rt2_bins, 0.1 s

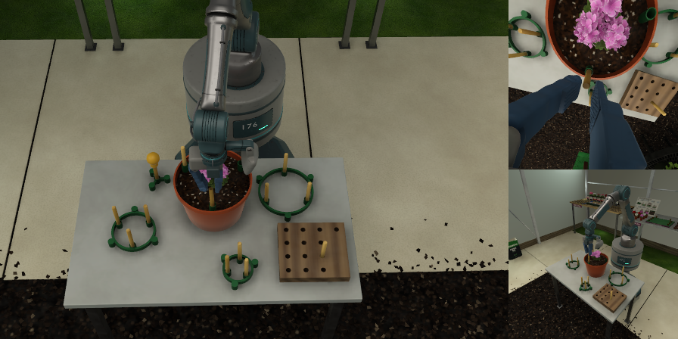R 486 -265 266, 0 0 -100, 39 92 0, 19. Base. Camera 1368 -579 1657, -52 25 -82, 41 91 2

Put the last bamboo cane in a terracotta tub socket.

0 137 138 133 128 128 121 200 128 128 128
